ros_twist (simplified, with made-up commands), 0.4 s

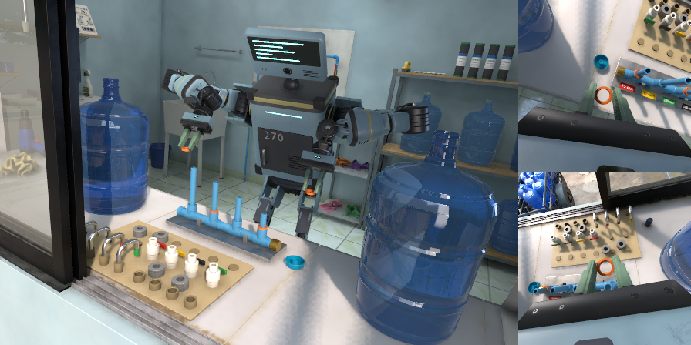R 600 -183 305, 67 0 -74, -1 -100 -1, 30. L 504 248 220, 49 0 -87, 1 -100 1, 30. Base. Camera 1631 527 608, -88 -37 -29, -41 91 10

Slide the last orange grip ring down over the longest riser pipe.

right_twist: {linear: {x: 0.000, y: 0.000, z: 0.000}, angular: {x: 0.00, y: 0.00, z: 0.00}}
right_gripper: {position: 0.001}
left_twist: {linear: {x: 0.000, y: 0.000, z: 0.000}, angular: {x: 0.00, y: 0.00, z: 0.00}}
left_gripper: {position: 0.001}
cmd_vel: {linear: {x: -0.092, y: -0.038}, angular: {z: -0.257}}
